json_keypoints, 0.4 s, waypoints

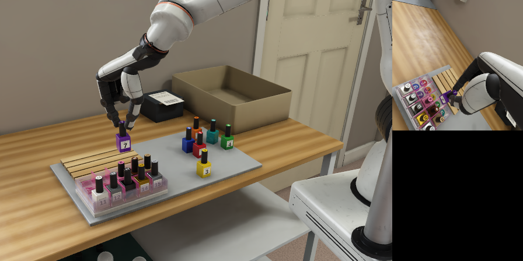R 407 533 189, 0 -1 -100, 75 66 -1, 3, tips 21 47 176, 23 79 178, 9 64 89, -14 60 80, -31 60 72. Camera -487 717 593, 83 -35 -43, -37 -93 4
{"arm": {"points": [406.7, 534.7, 308.7, 397.9, 525.6, 188.8, 415.2, 541.0, 188.6], "thumb": [21.4, 47.0, 176.2], "index": [22.8, 79.2, 178.0], "middle": [9.0, 63.6, 89.3], "ring": [-14.3, 60.0, 79.6], "little": [-31.2, 59.6, 71.9]}}

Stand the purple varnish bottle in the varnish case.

{"arm": {"points": [360.8, 580.3, 287.6, 353.5, 572.4, 167.6, 366.7, 588.0, 167.5], "thumb": [22.9, 56.4, 173.6], "index": [23.9, 70.1, 175.1], "middle": [9.0, 63.5, 89.0], "ring": [-14.6, 60.3, 79.4], "little": [-30.3, 58.8, 72.6]}}
